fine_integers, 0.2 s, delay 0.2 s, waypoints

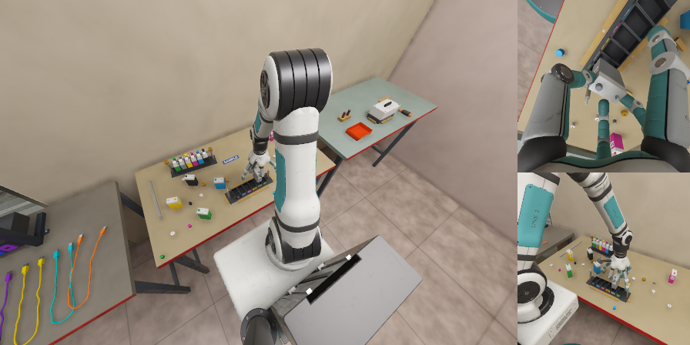R 451 -137 135, 2 1 -100, 95 -30 1, 42, tips 0 -31 146, 89 -29 145, 19 29 146, -12 17 142, -89 -29 145. Base. Camera 3 147 861, 49 -31 -82, -53 -85 0
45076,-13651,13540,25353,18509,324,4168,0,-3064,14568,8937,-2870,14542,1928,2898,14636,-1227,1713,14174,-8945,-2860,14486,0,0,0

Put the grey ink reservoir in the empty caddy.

45061,-13599,10558,25195,18674,234,2778,0,-2018,14091,8958,-2918,14496,1290,1391,14069,-1256,1801,14158,-8983,-2880,14465,-62,14,-1
